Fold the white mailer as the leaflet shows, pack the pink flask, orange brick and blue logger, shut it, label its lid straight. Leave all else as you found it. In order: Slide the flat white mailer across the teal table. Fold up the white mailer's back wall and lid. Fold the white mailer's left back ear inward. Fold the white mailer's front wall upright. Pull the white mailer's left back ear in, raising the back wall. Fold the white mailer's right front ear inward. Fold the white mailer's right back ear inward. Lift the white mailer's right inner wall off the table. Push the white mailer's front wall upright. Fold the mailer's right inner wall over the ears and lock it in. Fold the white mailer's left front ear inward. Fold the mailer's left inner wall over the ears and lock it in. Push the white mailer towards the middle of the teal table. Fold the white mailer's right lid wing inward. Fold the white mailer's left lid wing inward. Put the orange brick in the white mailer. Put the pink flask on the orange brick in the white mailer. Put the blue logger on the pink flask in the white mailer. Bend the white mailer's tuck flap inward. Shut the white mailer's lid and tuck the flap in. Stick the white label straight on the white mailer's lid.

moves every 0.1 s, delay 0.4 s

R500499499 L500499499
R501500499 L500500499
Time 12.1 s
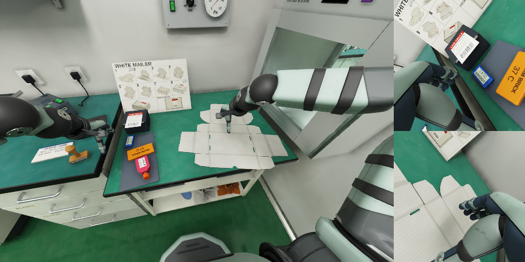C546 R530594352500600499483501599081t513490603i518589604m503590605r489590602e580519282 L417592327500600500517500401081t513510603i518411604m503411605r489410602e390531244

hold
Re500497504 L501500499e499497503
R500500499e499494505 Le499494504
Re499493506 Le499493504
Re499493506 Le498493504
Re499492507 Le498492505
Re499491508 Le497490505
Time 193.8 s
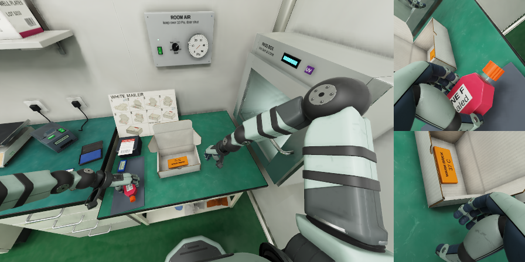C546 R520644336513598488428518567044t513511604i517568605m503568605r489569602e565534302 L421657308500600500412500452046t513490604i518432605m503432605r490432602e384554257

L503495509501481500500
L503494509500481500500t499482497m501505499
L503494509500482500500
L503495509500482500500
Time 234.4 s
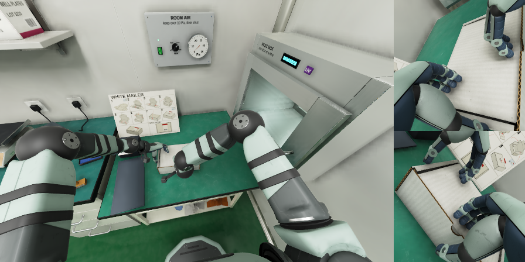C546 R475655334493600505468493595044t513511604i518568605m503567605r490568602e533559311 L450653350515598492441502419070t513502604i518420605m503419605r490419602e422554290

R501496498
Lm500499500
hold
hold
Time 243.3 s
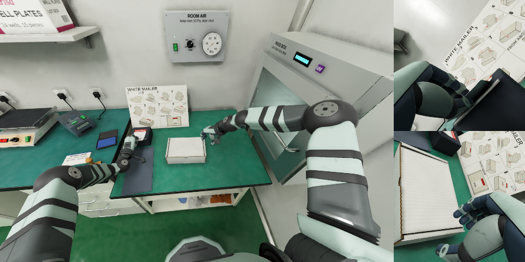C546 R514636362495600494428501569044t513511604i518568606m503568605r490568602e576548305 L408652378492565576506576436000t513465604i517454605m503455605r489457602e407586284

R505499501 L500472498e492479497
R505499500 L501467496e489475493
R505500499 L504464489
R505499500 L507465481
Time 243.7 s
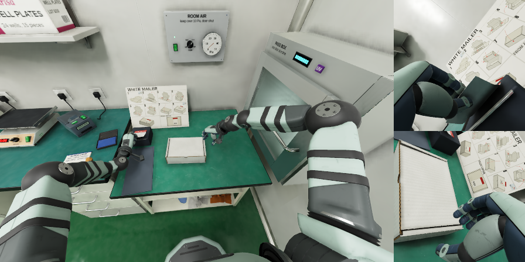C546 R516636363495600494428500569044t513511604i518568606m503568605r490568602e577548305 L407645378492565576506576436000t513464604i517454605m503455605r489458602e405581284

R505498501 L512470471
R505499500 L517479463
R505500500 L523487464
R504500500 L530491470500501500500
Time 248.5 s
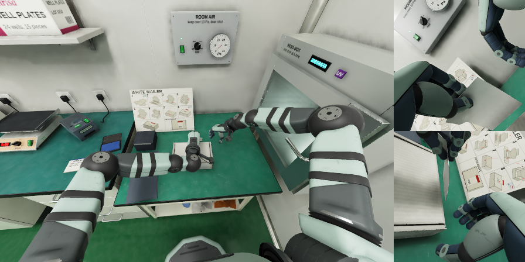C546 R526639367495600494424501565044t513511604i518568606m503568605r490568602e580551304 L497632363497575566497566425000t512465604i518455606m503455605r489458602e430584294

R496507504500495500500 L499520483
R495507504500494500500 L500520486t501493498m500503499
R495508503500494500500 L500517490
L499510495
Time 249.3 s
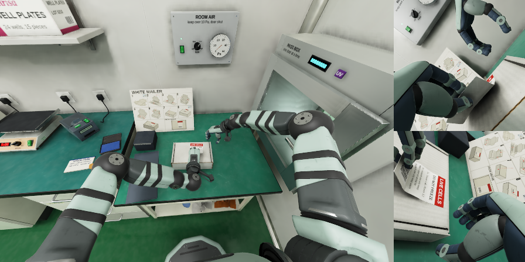C546 R522646372496600493414500552044t513511604i518568606m503568605r490568602e573559309 L498649351497576564497564424000t513464604i518455605m503455605r489458602e436586295

hold
L498499499
R499499499 L497500499
hold
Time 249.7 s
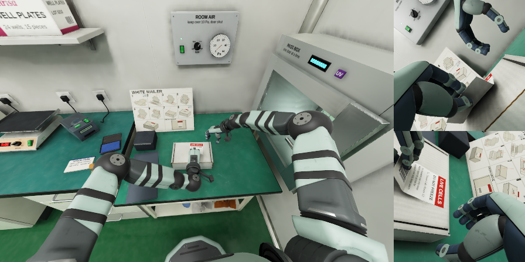C546 R522646372496600493414500552044t513511604i518568606m503568605r490568602e573559310 L498649351497576564497564424000t513464604i518455605m503455606r489458602e437587295

hold
hold
R498499499500498499500
R497499498500497499500 L499499499500499499500
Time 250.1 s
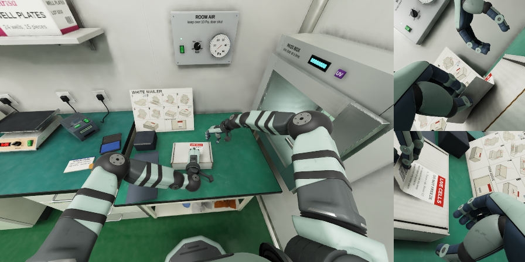C546 R522646372496600493414500552044t513511604i518568606m503568605r490568602e573559310 L497649351497576564497564423000t513464604i518455605m503455606r489458602e437586295

R494500498500494500500
R493501498500492500500 L498499499500498500500t499494498m501503498
R491501498500490500500 L498499498500497500500
R490501498501489500500 L498500498500497500500
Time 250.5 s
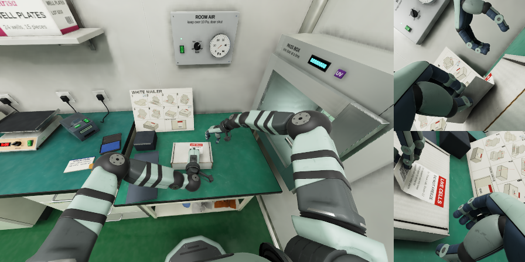C546 R522646372497600493413501550044t513511604i518568606m503568605r490568602e572559310 L497649351497576564497564423000t513464604i518455605m503455606r489458602e436586295

R490501497501489500500 L499500498500497500500
R491501497500489500500 L499499498500497500500
R494500498 L499499498
R497500498500498500500
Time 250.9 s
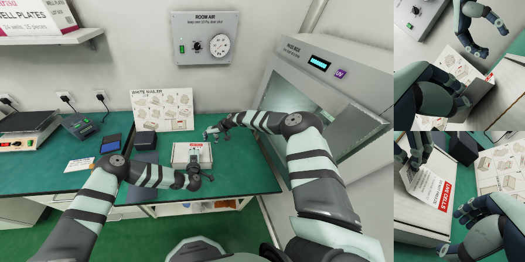C546 R519646371498600493408501539044t513511604i518568606m503568605r490568602e569561311 L497649351496577564500564423000t513464604i518455605m504455605r489458602e436588295

hold
hold
L499497499
L499495501
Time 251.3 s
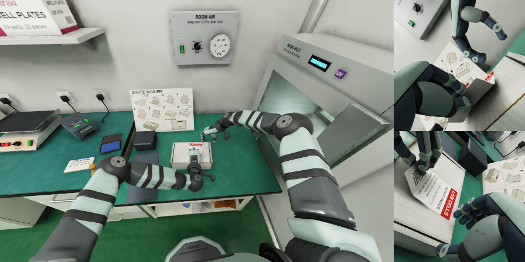C546 R516647371498600493404500527044t513511604i518568606m503568605r490568602e566563312 L497649351493577564502564423000t513464604i518455605m504454605r489458602e437589295

L499491503
L499488505
L500487507
L500487509
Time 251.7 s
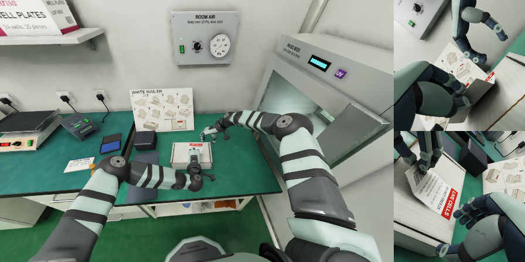C546 R516647371498600493404500527044t513511604i518568606m503568605r490568602e566563312 L497649351493577564502564423000t512464604i518455605m504454605r489458602e437589295

L500486510
L499487510
L499492506
hold
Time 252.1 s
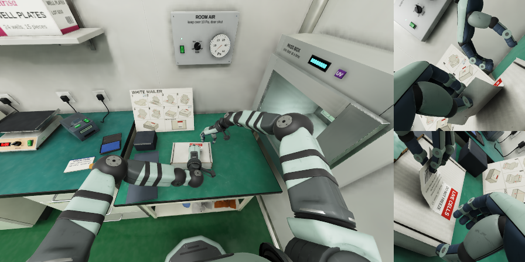C546 R516647371498600493404500527044t513511604i518568606m503568605r490568602e566563312 L497644354493577564502564423000t512464604i518455605m504455605r489458602e435589295

hold
Lt501493498i499503499
hold
L499500498
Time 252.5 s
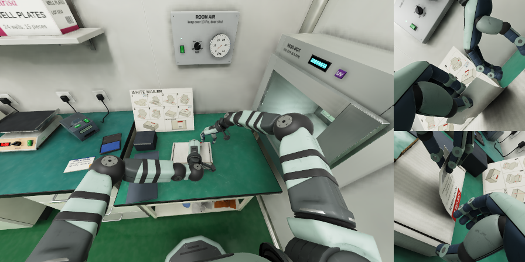C546 R516647371498600492404500527044t513511604i518568606m503568605r490568602e566563312 L497640357493577564502564423000t512464604i518455605m504455605r489458602e433589294

L500501496
L500503493500499500500
L500507490
L500510488500499500500
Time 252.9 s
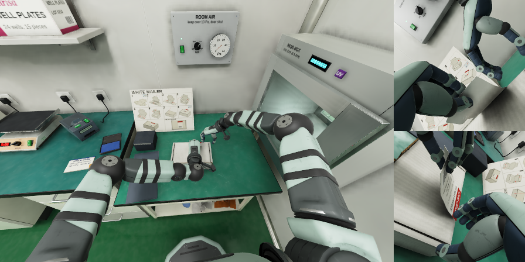C546 R516647371498600493404500527044t513511604i518568606m503568605r490568602e566563312 L497640357493577564502564423000t512464604i517455605m504455605r489458602e433589294

L499512488
L499513490500499500500
L500514492
L500511494
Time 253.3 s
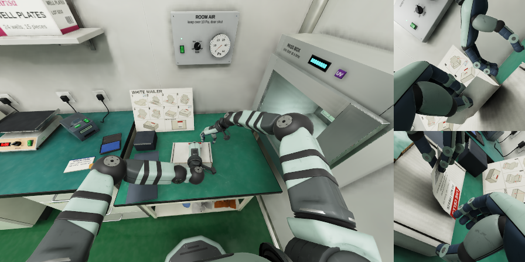C546 R516647371498600493404500527044t513511604i518568606m503568605r490568602e566563312 L497643354493577564503564423000t512464604i517455605m504455605r489458602e434589294

L499505497
hold
hold
hold
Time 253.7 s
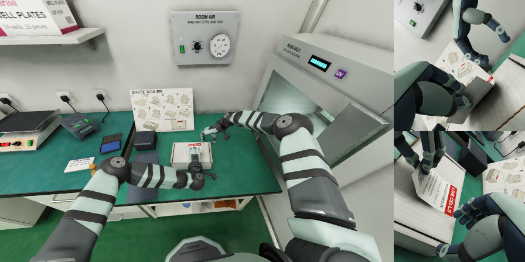C546 R516647371498600493404500527044t513511604i518568606m503568605r490568602e566563312 L497649351492577564504564423000t512464604i517455605m504455605r489458602e437590295

hold
L498499498500501500500
L498499498500502500500
L497499498501502500500
L497500498500502500500
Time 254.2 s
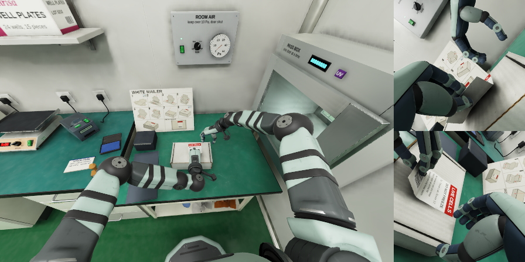C546 R516647371498600493404500527044t513511604i518568606m503568605r490568602e566563312 L497649351492577564504564423000t512464604i517455605m504455605r489458602e438590295

L498499498500503500500
L497499498
L498499498500501500500
hold
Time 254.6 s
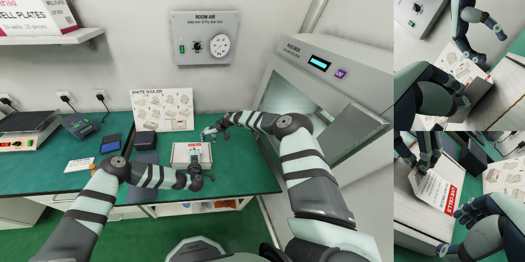C546 R516647371498600493404500527044t513511604i518568606m503568605r490568602e566563312 L497649351493577564502564423000t513464604i517455605m504455605r489458602e437589295

L499499499
hold
L499499499
L499496500
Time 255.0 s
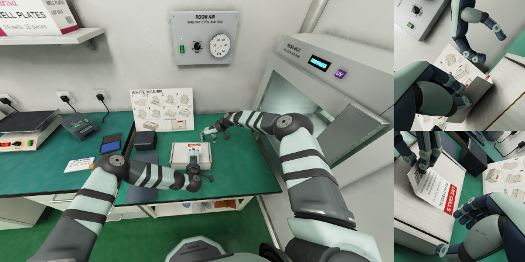C546 R516647371498600493404500527044t513511604i518568606m503568605r490568602e566563312 L496649350495577564500564423000t513464604i517454605m504455605r489458602e436587295

L499492502
L499487506500501500500
L499483509
L499483510
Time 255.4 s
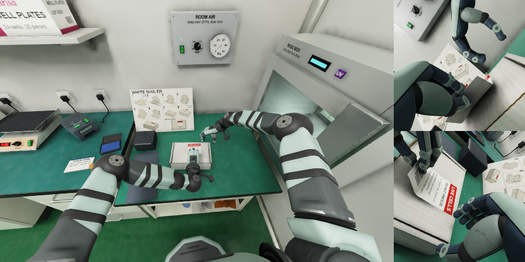C546 R516647371498600493404500527044t513511604i518568606m503568605r490568602e566563312 L496649350495577564500564423000t513464604i517454605m504455605r489458602e436587295

L499486509
L499494503
L499502496
L500509489
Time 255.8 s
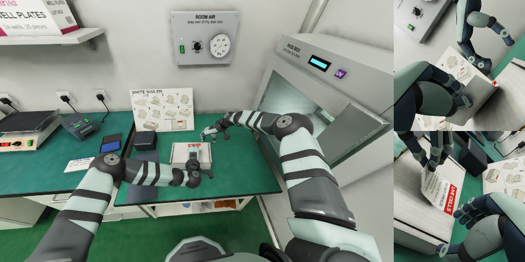C546 R516647371498600493404500527044t513511604i518568606m503568605r490568602e566563312 L496644353495577564499564423000t512464604i517454605m504455605r489458602e433586295

L500513487
L500516488
L499516491
L499509495
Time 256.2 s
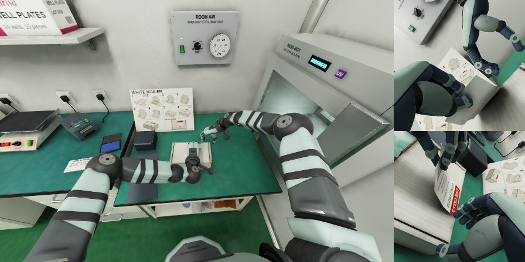C546 R516647371498600492404500527044t513511604i518568606m503568605r490568602e566563312 L496642355495577564499564423000t512464604i517454605m504455605r489458602e432586294

hold
hold
L499496500
L499492502500501500500
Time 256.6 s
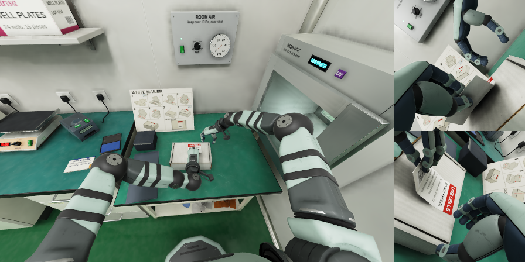C546 R516647371498600493404500527044t513511604i518568606m503568605r490568602e566563312 L496648351496577564499564423000t512464604i517454605m504455605r489458602e436587295

L498487506501502500500
L498483509501503500500
L497483510500503499500e487498498
L497486509500503499500
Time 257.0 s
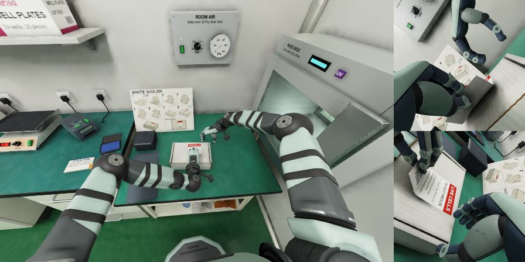C546 R516647371498600493404500527044t513511604i518568606m503568605r490568602e566563312 L496649350496577564499564423000t513464604i517454605m504455605r489458602e436587295

L497494503500503500500
L498501496
L500509490
L501514487
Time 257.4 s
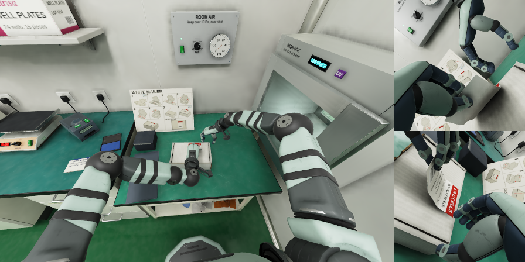C546 R516647371498600493404500527044t513511604i518568606m503568605r490568602e566563312 L496643354498577564496564423000t513464604i517454605m504455605r489458602e432584295

L500516488
L500516491
L499510495
L499503497
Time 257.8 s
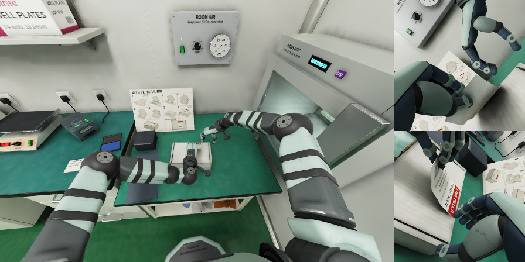C546 R516647371498600493404500527044t513511604i518568606m503568605r490568602e566563312 L496643354500577564494564423000t513464604i517454605m504455605r489458602e431583295

Li500505498m499502499
hold
R499499498500499500500
R494499498500497500500
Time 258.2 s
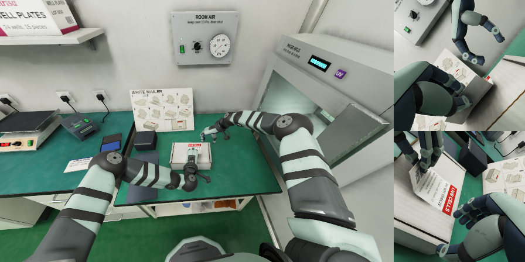C546 R516647371498600493404500527044t513511604i518568606m503568605r490568602e566563312 L496649350500577564494564423000t513464604i517454605m504455605r489458602e435584295

R488499498500495500500
R478500496500493500500
R471501495500490500500
R466505494500490500500
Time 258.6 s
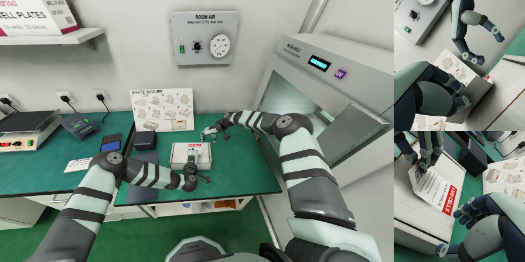C546 R516647371498600492404500527044t513511604i518568606m503568605r490568602e566563312 L496649350500577564494564423000t513464604i517454605m503455605r489458602e435584295

R467507494501492500500
R473510494501495500500
R481512495
R491512497
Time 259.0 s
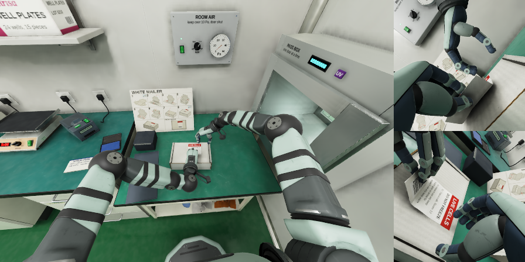C546 R508648370499600492401500516044t513511604i518568606m503568605r490568602e559566314 L496649350500577564494564423000t513464604i517454605m503455605r489458602e435584295

R497509498500500500500
R500507498 Lt499494498m501501500
R501507498
Rm500502502
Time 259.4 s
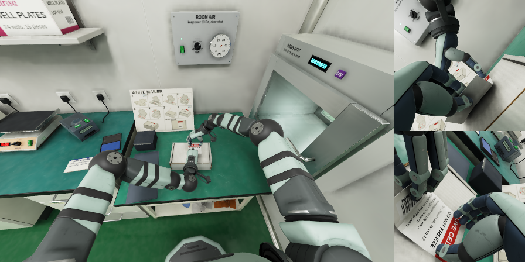C546 R497652368500600493400500508044t513511604i518568606m503568605r490568602e551571315 L496649350500577564494564423000t513464604i517454605m503455605r489458602e435584295

R501507498
Rm500503502 L499500500
hold
Rm499504502
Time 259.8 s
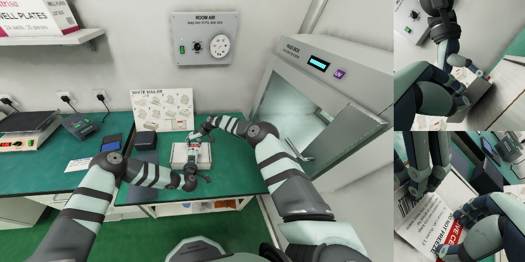C546 R495654369499600493400500508044t513511604i518568606m503566604r490568602e549573316 L496649351500577564494564424000t512464604i517454605m503455605r489458602e435584296

Rt499502501m499505503
Lt500497499i500502500
Rm499506503 Lt499500500i500501500m500501500
Rt499502500 Lt500501500i500499500m500499500r500499500
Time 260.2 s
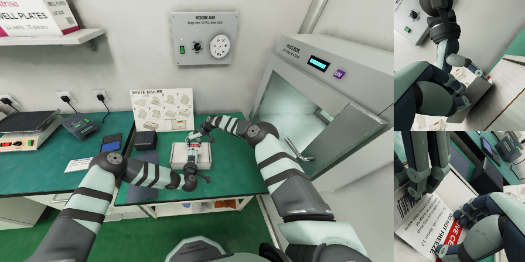C546 R495654369499600493400499508044t513510604i518568606m504565604r490568602e549573316 L496649351500577564494564423000t512464604i517454605m504455605r489458602e435584296

Rm500507502 Lt500501500
Lt500501500i500498500m500498500r500498500
Rm500508502 Lt500502500m500498500r500498500
Rt499502500 Lt500506500i500495500m500495500r500494500
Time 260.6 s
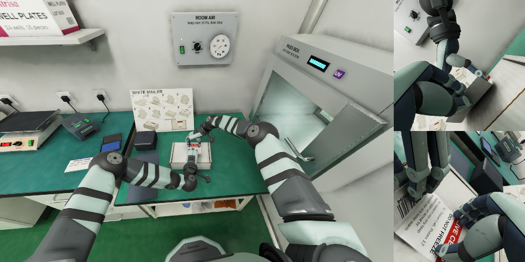C546 R495654369499600494400499508044t513510605i518568606m503565605r490568602e549573316 L495649351500577564494564424000t512465605i518454606m504455606r489458602e435584296

R501508498 Lt500512499i500492500m500492500r500490500
Rm499508502 Lt500516499i500489500m500490500
Rt498502500m499509502 Lt500515498i500493500r500491500
Rt498502499 Lt500508500m500496500r500494500
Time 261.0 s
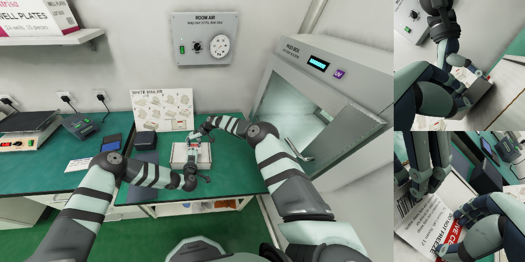C546 R495654369499600494400499508044t513511605i518568606m504566605r490568602e549573316 L495649351500577564494564423001t513466605i518452606m504453605r489456602e435584296

Lt500500501m500499500
Rm499509502 Lt500497501
Rm499510502 Lt500496501
hold
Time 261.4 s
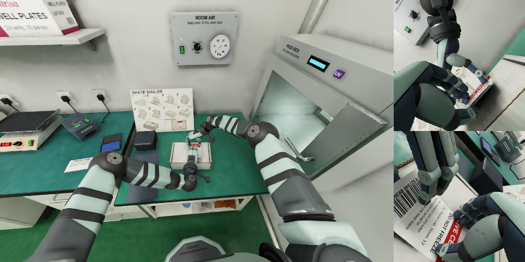C546 R495654369499600494400499508043t513511605i518568606m503566605r490568602e549573316 L495649351500577564494564423027t513482603i518442606m504443605r489445602e435584296

Rm499511502 Lt500499500
L499499497
Rt500499500 L499497493
L497494489
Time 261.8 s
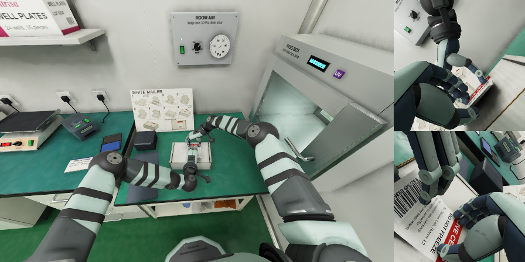C546 R495654369498600494400499508042t512512604i518568606m503566605r490568602e549573316 L495649351500577564494564423025t513480605i518442606m504442605r489442602e435584296

Rt501499501m499511503 L493490484
Rm499512503 L485487483
Rt501498501 L475485484
L466484488
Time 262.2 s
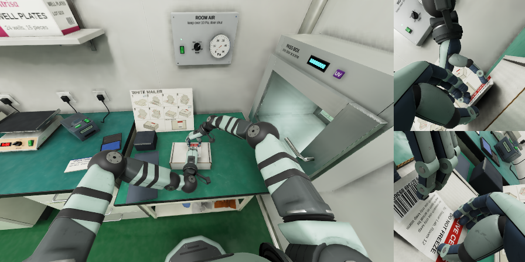C546 R495654369498600494400499508042t512512604i518568606m503567604r490568602e549573316 L495648349500577564494564424025t513479605i518442606m504442605r489442602e435584296

L459485491
Rt501497500 L466489495
L483495498
hold
